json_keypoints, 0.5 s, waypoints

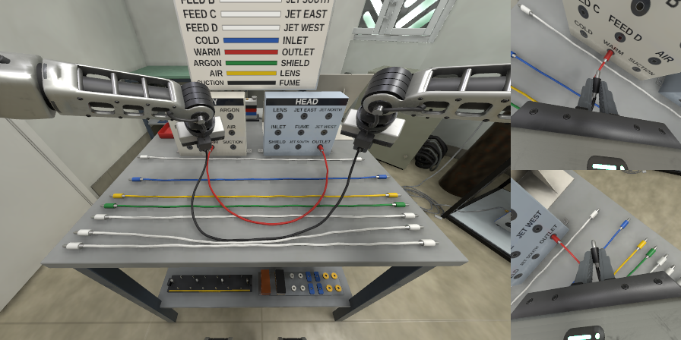R 536 -299 146, 46 -34 -82, -59 -81 0, 13. L 580 160 117, 53 21 -82, 36 -93 0, 13. Base. Head 0 40. Camera 125 0 405, 76 0 -64, 0 -100 0
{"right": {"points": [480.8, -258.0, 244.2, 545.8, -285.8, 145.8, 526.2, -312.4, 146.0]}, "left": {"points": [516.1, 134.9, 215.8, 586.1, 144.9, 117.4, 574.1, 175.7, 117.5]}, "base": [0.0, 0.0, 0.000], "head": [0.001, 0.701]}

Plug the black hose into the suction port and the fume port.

{"right": {"points": [524.2, -205.9, 240.0, 593.6, -213.1, 141.9, 588.6, -232.6, 141.9]}, "left": {"points": [540.8, 86.1, 193.7, 610.8, 83.9, 95.7, 608.5, 103.8, 95.7]}, "base": [-0.4, -0.1, 0.000], "head": [0.008, 0.697]}
